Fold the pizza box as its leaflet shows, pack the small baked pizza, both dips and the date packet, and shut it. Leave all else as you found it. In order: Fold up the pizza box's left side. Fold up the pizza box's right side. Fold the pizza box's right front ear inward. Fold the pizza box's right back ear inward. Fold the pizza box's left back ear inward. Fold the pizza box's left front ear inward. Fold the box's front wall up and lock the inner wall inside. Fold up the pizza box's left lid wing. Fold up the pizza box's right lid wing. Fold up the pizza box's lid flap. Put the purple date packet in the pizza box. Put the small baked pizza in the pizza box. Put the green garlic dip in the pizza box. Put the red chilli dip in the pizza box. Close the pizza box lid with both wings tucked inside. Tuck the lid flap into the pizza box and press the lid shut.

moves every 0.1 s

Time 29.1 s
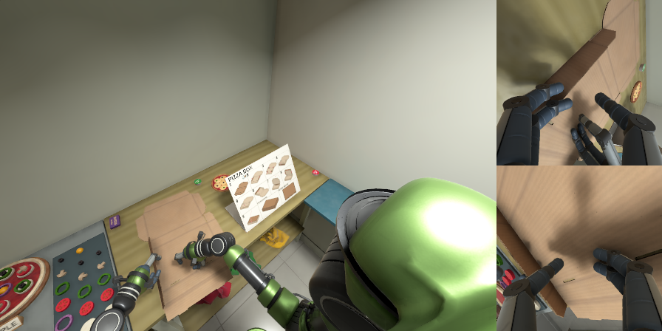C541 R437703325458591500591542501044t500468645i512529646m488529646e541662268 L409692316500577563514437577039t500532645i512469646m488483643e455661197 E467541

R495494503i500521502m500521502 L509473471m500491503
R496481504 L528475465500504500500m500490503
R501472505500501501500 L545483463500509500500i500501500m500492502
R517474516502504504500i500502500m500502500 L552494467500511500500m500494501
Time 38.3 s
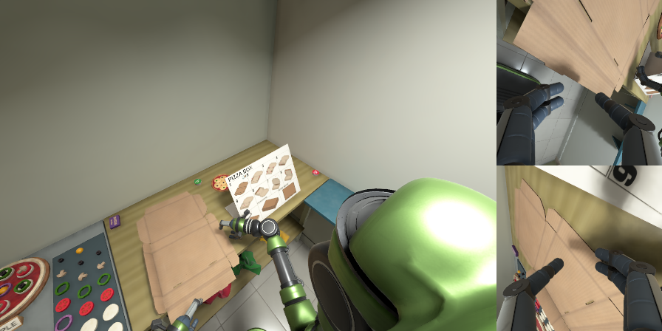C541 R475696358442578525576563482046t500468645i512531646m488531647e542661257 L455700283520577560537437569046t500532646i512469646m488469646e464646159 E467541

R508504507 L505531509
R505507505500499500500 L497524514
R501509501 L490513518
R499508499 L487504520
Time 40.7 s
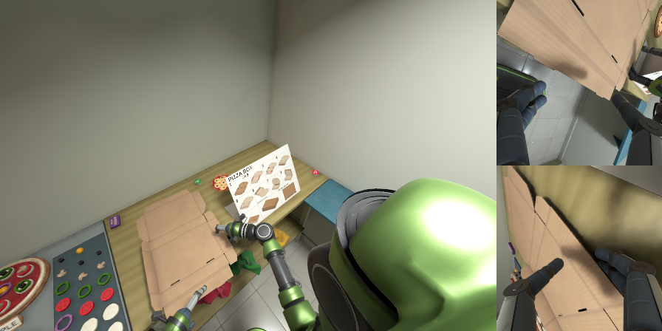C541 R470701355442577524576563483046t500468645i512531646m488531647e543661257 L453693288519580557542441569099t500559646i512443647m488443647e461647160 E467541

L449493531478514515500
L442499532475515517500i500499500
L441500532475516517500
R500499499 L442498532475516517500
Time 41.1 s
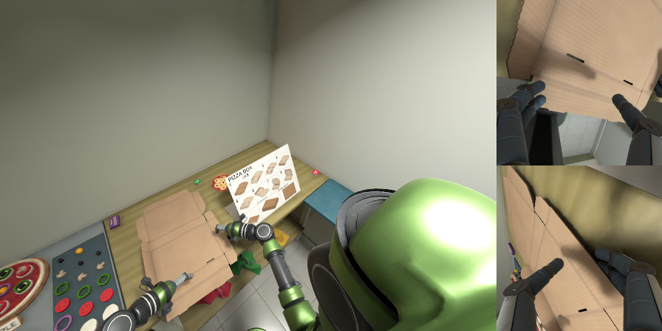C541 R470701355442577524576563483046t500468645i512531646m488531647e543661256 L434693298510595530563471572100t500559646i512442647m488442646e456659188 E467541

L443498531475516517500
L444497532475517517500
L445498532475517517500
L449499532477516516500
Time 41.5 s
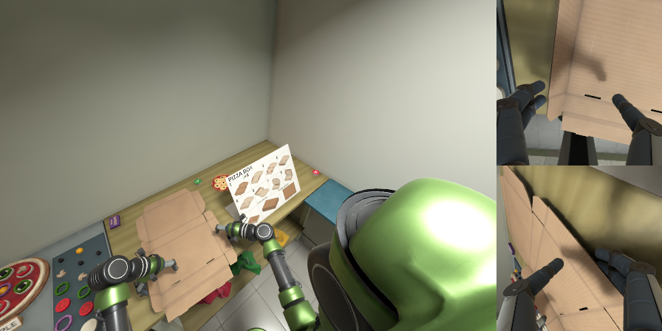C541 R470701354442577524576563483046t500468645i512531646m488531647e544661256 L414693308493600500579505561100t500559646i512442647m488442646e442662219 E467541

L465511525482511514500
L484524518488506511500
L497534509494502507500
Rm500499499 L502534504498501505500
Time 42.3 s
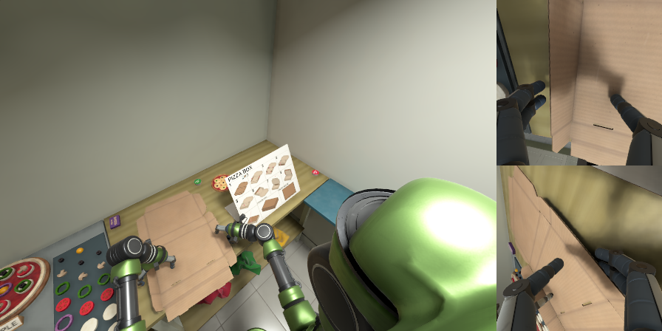C541 R470701355441577525576563483047t500468645i512531646m488534647e543661257 L408703316482598490582520553097t500556645i512442647m488442646e436659234 E467541

Lt500505500
Rm500494499
Lt500506500
R499498500500501500500m500493499 L499512498
R497497498500502500500m500492499 L499514498t500507500
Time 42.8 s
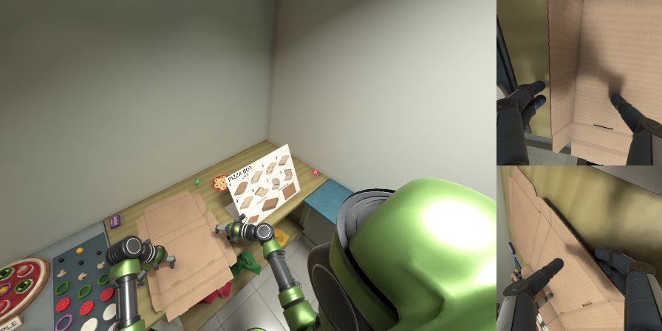C541 R470701355441577525576563483047t500468645i512531646m488534647e543661257 L408703316483598489583520553097t500556645i512442647m488442646e436658234 E467541

R495494497 L499515497
R492490499m500491498 Lt500508500
R489487498m500490498 Lt500509500
R486483496m500488498 L499515498
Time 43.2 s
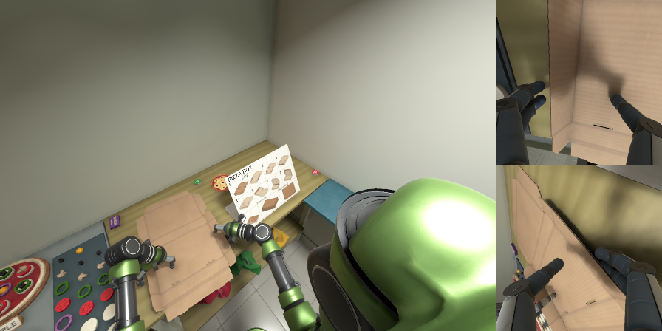C541 R468699355442577526575563482049t500468645i512531646m488537647e543661257 L407703316484598490583519553097t500556645i512442647m488442646e435658234 E467541

R483483493 Lt500510500
R480486490m500484497
R477491488m500483497 Lt500511499
R476496487m500482497 Lt500511499
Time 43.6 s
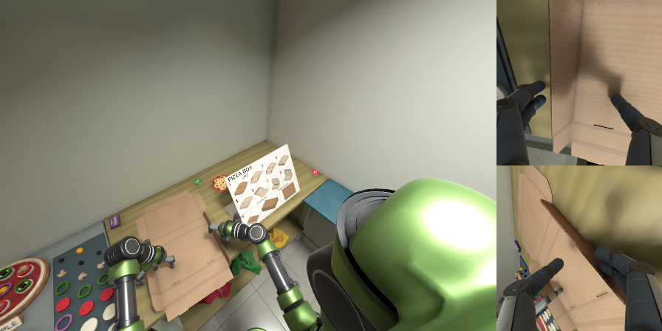C541 R462694352442577526576563482049t500468645i512531646m488537647e545661257 L407703316484598490583519553098t500557646i512442647m488442646e435658234 E467541

R477500487m500481496
R479505488m500482496 Lt500512498
R483507491m500487497
Rm500494499 Lt500512498
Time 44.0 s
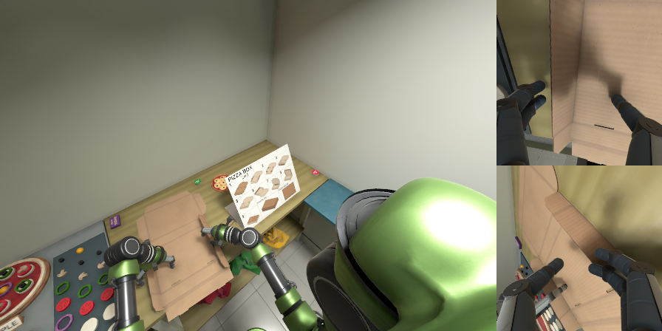C541 R456694348442577526576563482039t500468645i512531646m488518643e547661257 L407703316484598490583519553099t500558646i512442647m488442646e435658235 E467541

R495505499m500502502 Lt500512498
Rm500506503
Rm500509503
Rm500511503
Rm500514503
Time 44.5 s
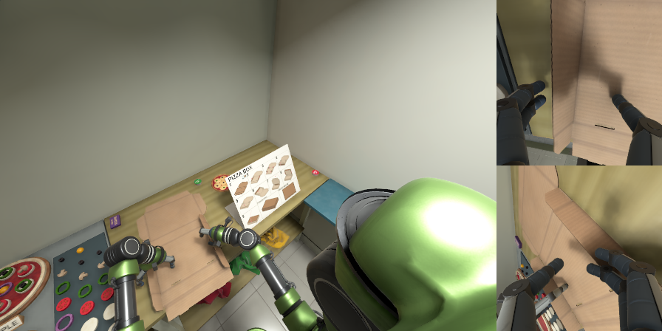C541 R455694347442577526575563482039t500468645i512531646m488518644e547661258 L407703316484598490583519553100t500559646i512442647m488442646e435659235 E467541

Rm500516503
R500505501499499499500t500497500i500502500m500521503
R501504502499496496500t500489500i500511500m500533502 Lt500512498
R503504504498491492500t500481500i500519500m500544500
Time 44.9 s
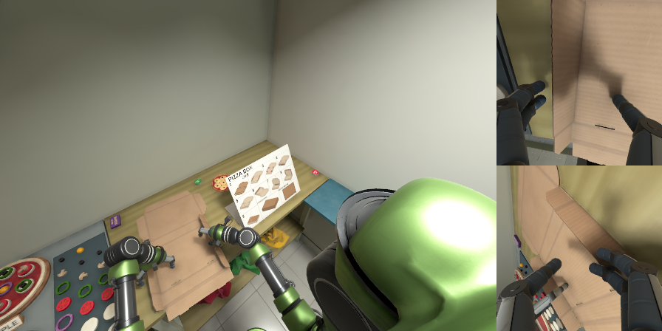C541 R455693348443578524577562484051t500462646i512537647m488523645e546661259 L407703316484598490583518553100t500559646i512442647m488442646e436659235 E467541

R504504505498488490500t500476500i500524500m500552497
R506506506497486488500m500554495
R511510505497485487500m500559491
R515513503498484487500m500561488
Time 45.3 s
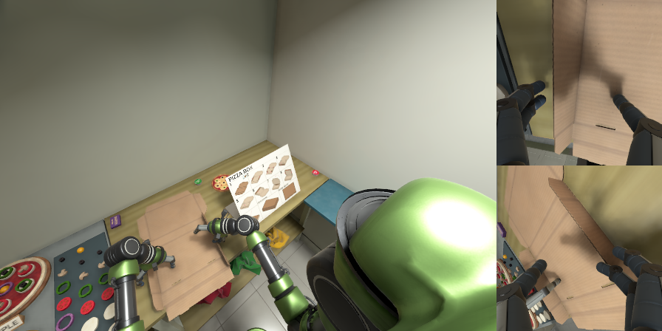C541 R456691350450586514586551495088t500441646i512557647m488536646e542662266 L407703316484598490583518553101t500560645i512442647m488442646e436659235 E467541

R518516502498484487500m500562486 Lt500510498
R516514501498485488500m500548482
R516510496499485487500i500487503
R516509489501485487500i500481504m500539483 Lt500505500
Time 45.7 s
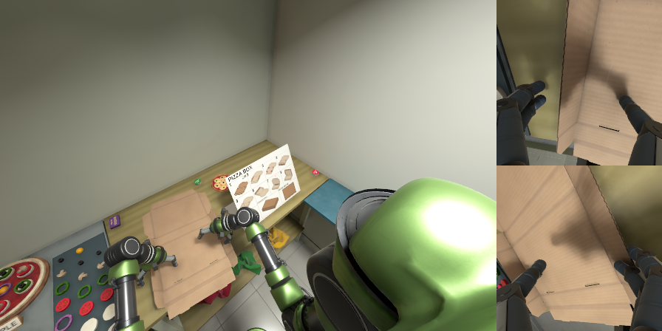C541 R461695348462592505592538511109t500441646i512574643m488559646e539662271 L408703316485598491583518553111t500570642i512442647m488442646e436658234 E467541

R517510484502484486500i500476505m500539484 Lt500499502
R518511480502484486500i500472505m500539484 Lt500493503
R518512476503484486500i500469505m500539484 Lt500488504
R517513472503485486500i500466505m500541484 Lt500484505
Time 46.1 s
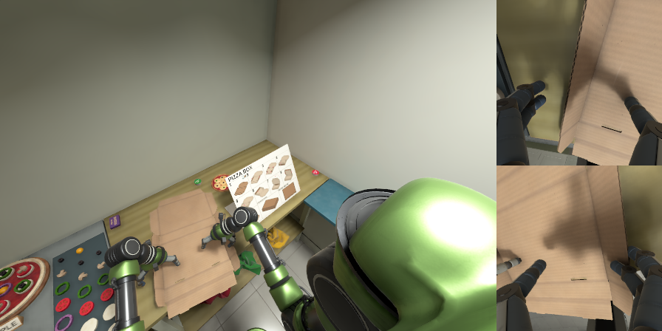C541 R466698341475597503593524529105t500441646i512573643m488553646e538662271 L408704316485598491583517552117t500576641i512442647m488442646e436659234 E467541

R517513468503485486500i500464504 Lt500480506
R516514465503484486500i500461504 Lt500476506
R515516456501483483500i500458503 Lt500473507
R512517449498482481500i500455502m500549483 Lt500471506
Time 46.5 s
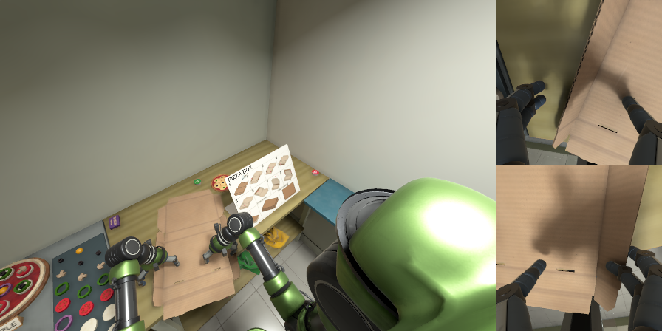C541 R470700330491599504589507546102t500441646i512574643m488546646e540662268 L408704316486599491584517552112t500571643i512442647m488442646e435659234 E467541

R502515451497487484500i500452502 Lt500470506
R490512459i500448502m500554483 Lt500471505
R478507470i500445502 Lt500474504
R469504480i500441502m500554483 Lt500479502
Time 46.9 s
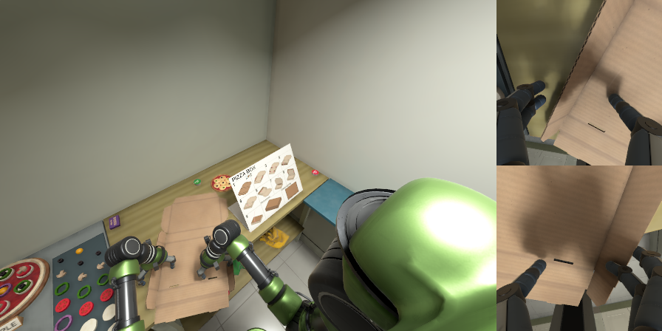C541 R466700319502600503586497552106t500441646i512580640m488549646e540662268 L408703316485598491583518552094t500553646i512442647m488442646e435658234 E467541

R463501496i500437503m500553482 Lt500485502
R461500510i500434504 Lt500488502
R466503528 Lt500490502
R474506537i500434504 Lt500495501
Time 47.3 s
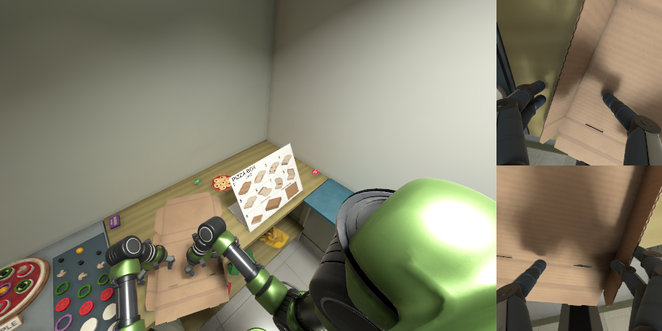C541 R455699323503600503586496551109t500441646i512579640m488556647e532662275 L407703317484598490582519554084t500543647i512442647m488442646e435658235 E467541

R485507531 Lt500501501
R491505519499496503500 Lt500507501
R492493517504496506500 Lt500512501
R490480524508496509500 Lt500516500
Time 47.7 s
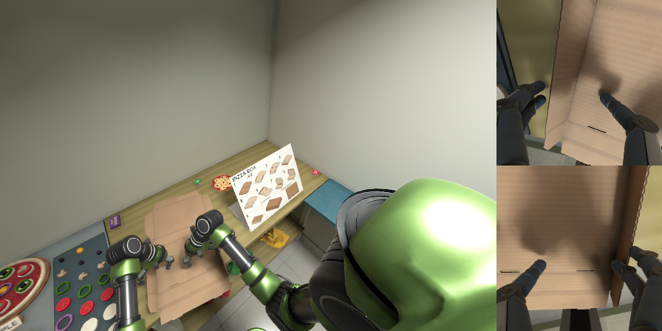C541 R451698330501600506586496551107t500441646i512575642m488556647e528661280 L407703316482598490582520554081t500540647i512442647m488442646e435658235 E467541

R490473541507496508500 Lt500520499
R492472557505496505500 Lt500523499
R498483572 Lt500525498
R502496581 Lt500525497
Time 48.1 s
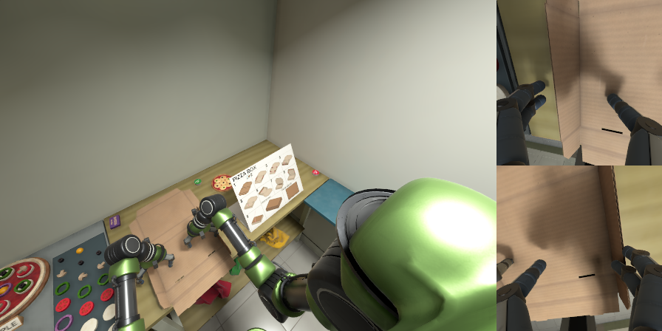C541 R450692349494599510586500552103t500441646i512568646m488555647e523659287 L407702317483598491582519555096t500555646i512442647m488442646e435658234 E467541

R496506581 Lt500521497
R487514574 Lt500514498
R477523564 Lt500502501
R470530552 Lt500491504
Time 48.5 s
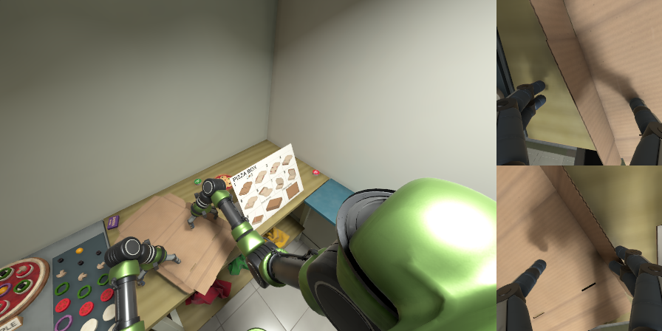C541 R445698373494599509585500552097t500441646i512559648m488552646e514651305 L408704316484598491582518555124t500583638i512442647m488442646e436658233 E467541

R465525533 Lt500482507
R462519513i500458496 Lt500477508
R461515500i500459495m500549484 Lt500473508
R462511492i500457496m500545485 Lt500470508
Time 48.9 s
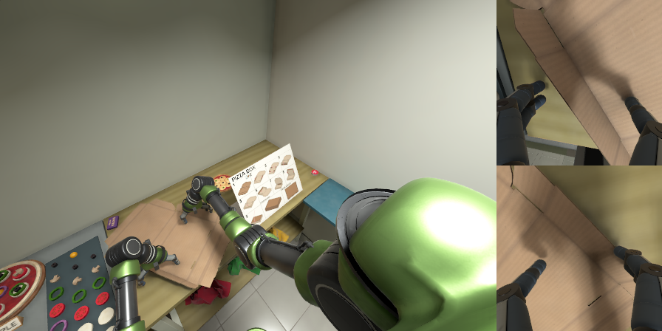C541 R432701380497599512585497552113t500441646i512558647m488585637e503642315 L407703316484598491582518555114t500573642i512442647m488442646e435659234 E467541

R466508480m500517494 Lt500470506
R470500468m500478509 Lt500475504
R483496456i500462497m500471511 Lt500481503
R497495449m500473509 Lt500489502
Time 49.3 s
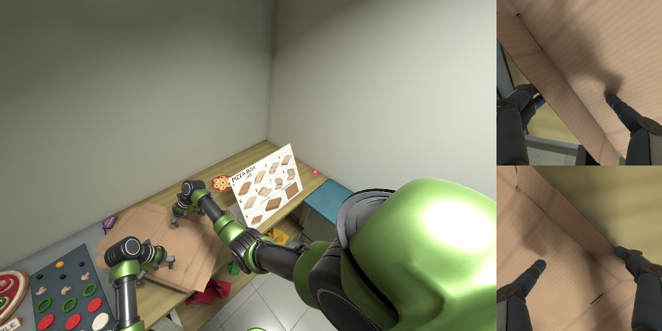C541 R425698373496599515584496554108t500441646i512557646m488575642e499642311 L408703315484598490582518554089t500547646i512441646m488442646e435659233 E467541

R515503448m500482505 Lt500496502
R529515453m500480505 Lt500500502i500502500
R537524468i500475498m500485504 Lt500502502
R535517484i500494500m500496501 Lt500503502i500501500
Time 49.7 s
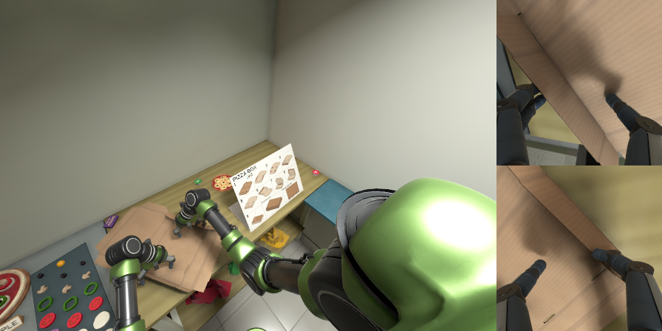C541 R433699361495599515584497554082t500441646i512526645m488554647e509651301 L408703316484598490582519553090t500549646i512442646m488442646e436658234 E467541

R527516488i500502502m500502500 Lt500504501
R515511489t500503500i500506502m500501499 Lt500506501
R503494484t500495500i500514504m500508499 Lt500509500
R498476480t500486500i500530505m500514500 Lt500510500
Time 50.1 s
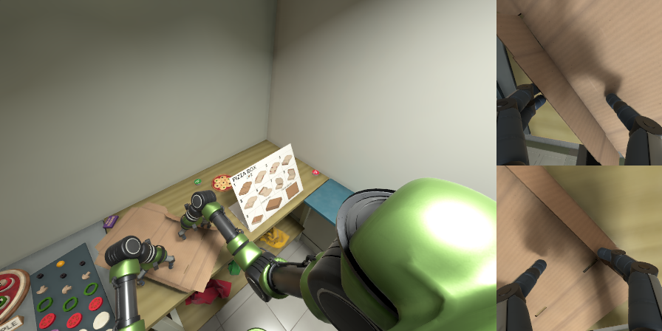C541 R438698358495599513584497555093t500439646i512539648m488560646e513654298 L408703316484598490582519553091t500550647i512442646m488442646e435658234 E467541

R507468482t500486501i500535503m500518500 Lt500512499
R523471490i500531498m500514499 Lt500513499
R541488500t500495500i500519496m500505500 Lt500514499
R550505506498501499500i500507497m500499500 Lt500515499
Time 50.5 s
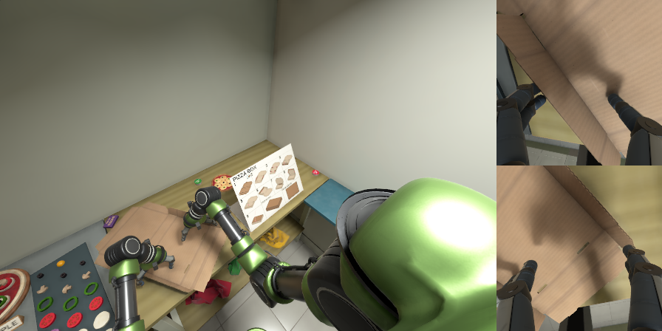C541 R446690356495599512584498554126t500426646i512573648m488576646e517656296 L407703316484598490582519553093t500553646i512442646m488442646e436658235 E467541

R540524502493500496500t500498499 Lt500516498
R522536495489500492500 Lt500517498
R501533487492500490500 Lt500518497
R487523482498500490500 Lt500519497
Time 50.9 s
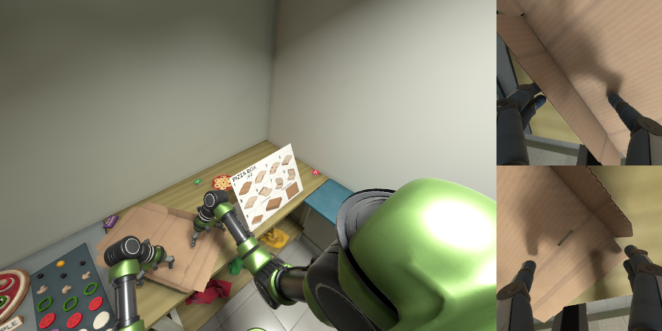C541 R453700353503600503584496554126t500425645i512574647m488574646e520657295 L407703316484598490582519553094t500553646i512442646m488442646e436658234 E467541

R479512482503500492500 Lt500520497
R479507484504500494500 Lt500521496
R486506490504500494500 Lt500521496
R495507495504500494500 Lt500522495
